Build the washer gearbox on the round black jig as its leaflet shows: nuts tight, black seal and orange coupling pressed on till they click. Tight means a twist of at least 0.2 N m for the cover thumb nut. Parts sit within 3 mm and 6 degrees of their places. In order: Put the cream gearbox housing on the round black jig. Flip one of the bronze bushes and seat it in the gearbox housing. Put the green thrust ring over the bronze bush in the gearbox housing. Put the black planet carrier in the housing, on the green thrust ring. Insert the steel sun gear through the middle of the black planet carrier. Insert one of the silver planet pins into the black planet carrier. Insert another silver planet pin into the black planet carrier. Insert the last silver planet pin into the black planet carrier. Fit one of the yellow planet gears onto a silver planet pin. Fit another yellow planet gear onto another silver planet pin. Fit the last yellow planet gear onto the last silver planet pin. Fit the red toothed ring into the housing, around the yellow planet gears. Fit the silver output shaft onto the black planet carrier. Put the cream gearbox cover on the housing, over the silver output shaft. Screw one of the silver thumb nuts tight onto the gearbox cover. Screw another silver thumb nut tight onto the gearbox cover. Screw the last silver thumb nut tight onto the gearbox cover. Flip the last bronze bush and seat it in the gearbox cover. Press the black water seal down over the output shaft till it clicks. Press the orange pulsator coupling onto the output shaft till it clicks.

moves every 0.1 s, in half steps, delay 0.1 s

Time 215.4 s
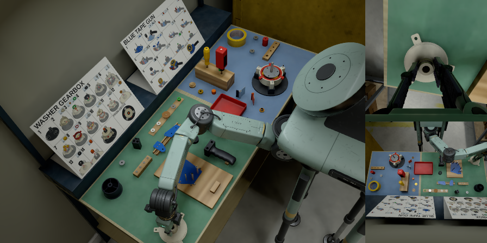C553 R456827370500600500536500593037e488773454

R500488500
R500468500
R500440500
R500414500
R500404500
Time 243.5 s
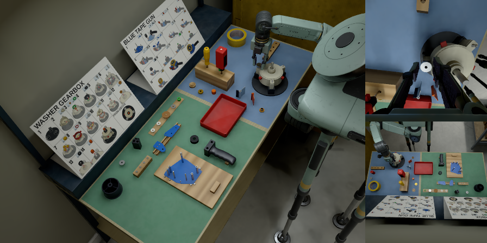C553 R561809561500600500592500462032e646773541

R500500500500382498500e500500500
R500498500500382500500e500496498
R500500500500384500500e501494496
R502500500500382500500e500504502
R500500500500384500500e500504502
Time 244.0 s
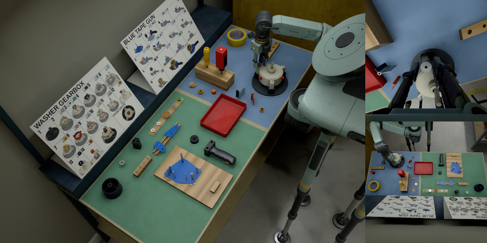C553 R561809561500600500577500563032e646772541

R498500500500384500500e500498500
R500500500500384500500e500500500
R500500500500386500500e500496498
R500500500500386500500e500504502
R500500500500384500500e499506504
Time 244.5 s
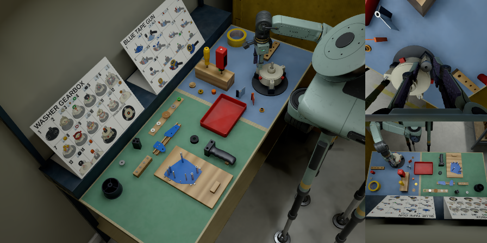C553 R561809561500600500480500598032e646773541

R500500500500382500500e500496498
R500500500500382500500e501494496
R500500500502384500500e500502500
R500500500500382500500e502498498
R500500500500384500500e500502502
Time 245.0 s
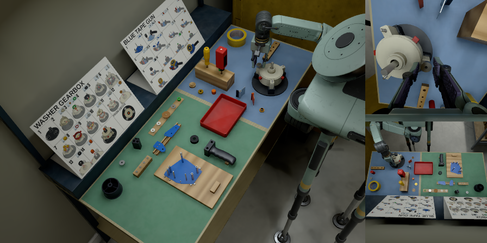C553 R561809560500600500404500529032e646773541

R500500500500386500500e499506504
R500500500500384500500e500496498
R500500500500382500500e499508504
R500500500502392500500
R500500502500434500500
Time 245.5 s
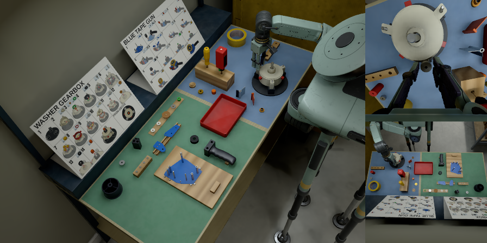C553 R561809560500600500430500429032e646774542

R500500500500474500500
hold
R500500500
R500500502500508498484
R500500500500548500500
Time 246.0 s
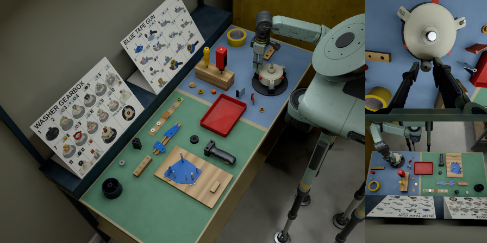C553 R561809560499600500454500411032e645778544

R500500500500592500500e511454473
R502500500500612500500
R500500500500618500500e506458475
R500500500500618500500e502478486
R500500500500616500500e503496496
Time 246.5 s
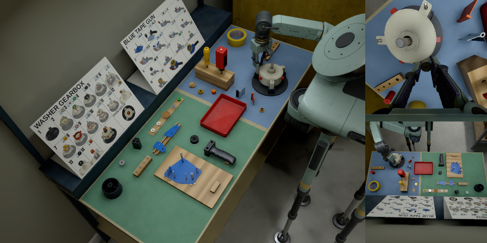C553 R561809561500600501405500469023e646768538

R500500500500614502490e502506502
R500500500500616502500e500504502
R500500500500616500500e500500500
R498500500500618500500e500504502
R498500500500618500500e501494496
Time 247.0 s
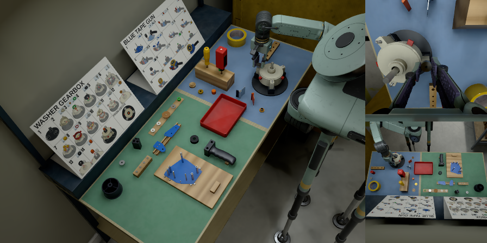C553 R561809561500600500427500569023e646768538

R500500500500614500500e501494496
R500500500500616500500e502502500
R500500502500618500500e502502500
R500500502500618500500e502498498
R500500502500614500500e502504502
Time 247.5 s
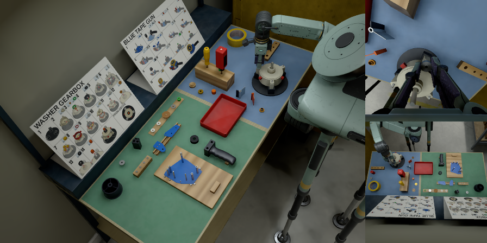C553 R561809560500600500528500596023e646767538

R500500500500618500500e502504502
R500500500500618500500e502498498
R500500500500616500500e504502499
R500500500500618500500e502506502
R500500500500616500500e502500498
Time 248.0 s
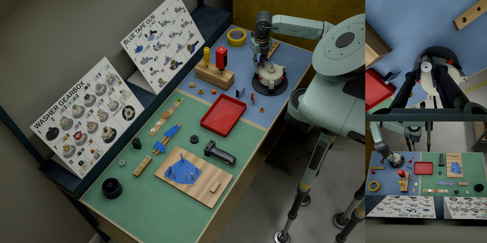C553 R561809561500600500598500522023e646767538

R502500500500616500500e502500498
R502500500500616500500e502506502
R502500500500616500500e502500498
R502500500500618500500e501492494
R502502500500608500500e503498496
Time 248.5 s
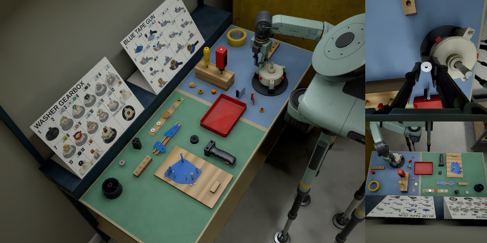C553 R561809561500600500565500424023e646768538

R502500498500568500500
R500500498500526500500
hold
hold
R500500498500452500510e499530518
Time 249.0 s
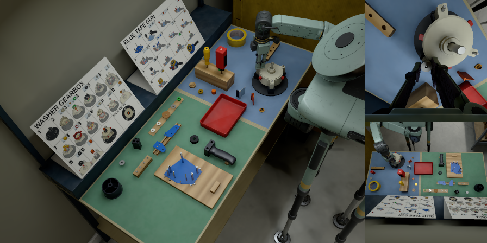C553 R561810561500600500518500402023e647766537

R500500500500404500509
R500500500500382500500e497532518
R500502500502382500500e500502500
R500500500502382500500e500504502
R500500500500382500500e500502502
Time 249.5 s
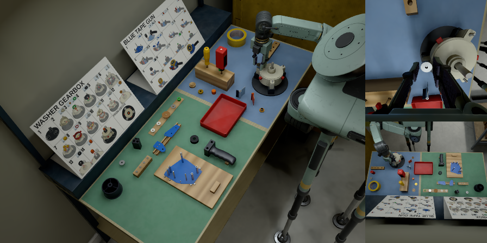C553 R561810560500600500582500442032e646773541

R500500500500384500500e498498500
R500500500500382500500e500500500
R500500500502384500500e500498498
R500500502502384500500e501494496
R500500500500384500500e500504502
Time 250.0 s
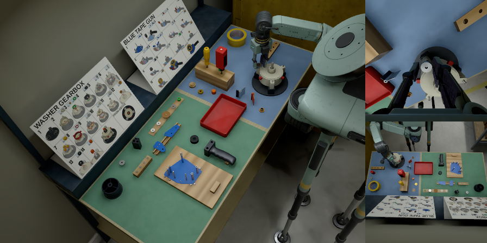C553 R561810561500600500589500546032e646773541

R500500500500384500500e500502502
R500500500500382500500e500498500
R502500500500384498500e500500500
R500500500500382500500e500498498
R500500500500382500500e500504502
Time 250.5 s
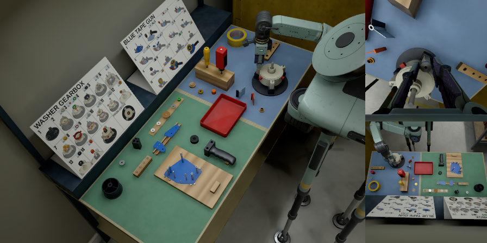C553 R561810561500600500502500600032e646773541

R500500500500384500500e499504504
R500500500500382500500e502498498
R500500500500384500500e501494496
R500500500500384500500e500500500
R500500500500384500500e500496498
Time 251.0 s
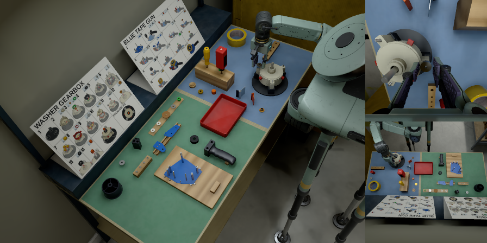C553 R561810561500600500413500549032e646773541

R500500500502386500500e498502502
R500500500502382500500e500506502
R500500500500384500500e500496498
R500500500500384500500e497508506
R500500500500392500500
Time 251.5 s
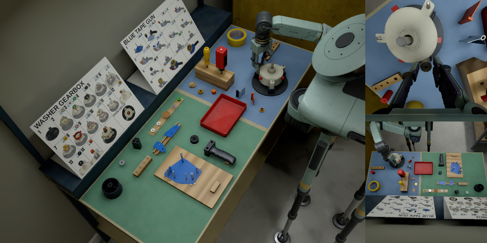C553 R561810561500600500417500445032e646773541

R500500500500430500500
hold
hold
hold
R500502500500548500484e505472485
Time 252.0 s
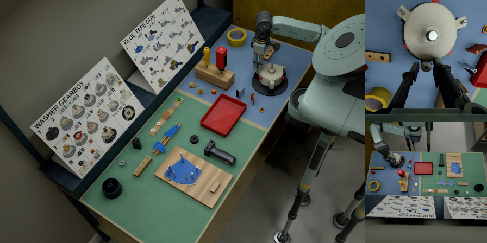C553 R561809560500600500455500411032e645778544

R500500500500596500500
R500498500500614500500
R500500500500618500500e504460478
R500500500500618500500e502476486
R500500500500618502500e501496496
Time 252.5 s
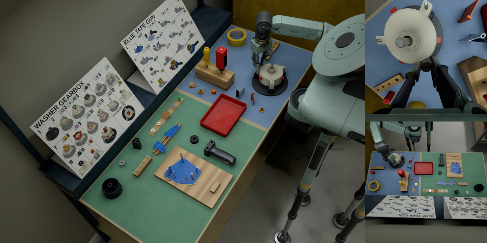C553 R561810561500600501405500467024e647769538

R500500500500614502490e500506502
R498500500500618502500e500504502
R498500502500618500500e500498500
R498500502500616500500e502498498
R500500502500618500500e501494496
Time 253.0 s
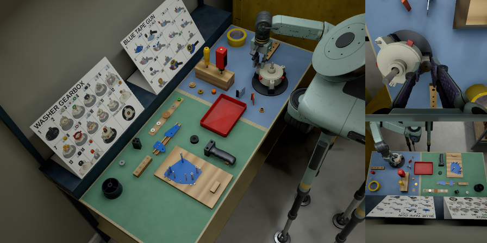C553 R561810560500600500427500569023e646768538

R500500500500616502500e503498496
R500500500500614500500e502506502
R500500500500616500500e500504502
R500500500500616500500e500498498
R500500502500618500500e500502502
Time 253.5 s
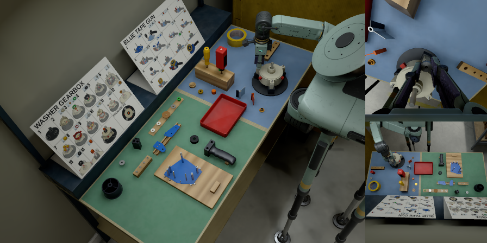C553 R561810560500600500526500597023e647768538

R500500502500616500500e502504502
R500500500500614500500e500498498
R500500500500618500500e502502500
R500500500500616500500e501508504
R502500500500614500500e500500500
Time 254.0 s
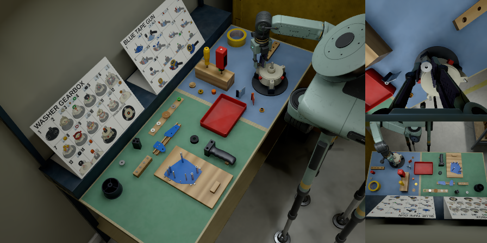C553 R561810561500600500598500521023e646768538

R502500500500616500500e502500498
R502500500500620500500e502506502
R500500500500616500500e501494496
R500500500500616500500e501490494
R500500500500610500500e503496496
